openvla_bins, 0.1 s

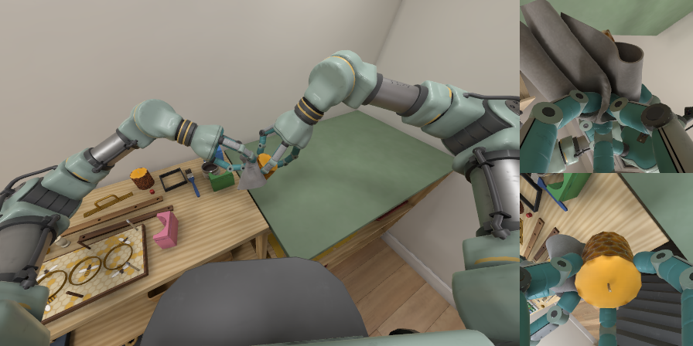R 23 -34 473, -50 60 62, 58 77 -27, 56, tips 0 -33 146, 31 18 147, -34 22 146. L -26 -38 463, 88 34 32, 2 -71 70, 1, tips 0 4 147, 8 -8 147, -7 -8 146. Base. Head -4 45. Camera 548, 0 -70 -71

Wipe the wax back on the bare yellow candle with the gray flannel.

128 128 128 142 110 109 74 128 128 128 128 128 128 128 127 128 125 132 131 128 128 128 76 128 128 128 128 128 128 128 128 128 128 128 128 128 128
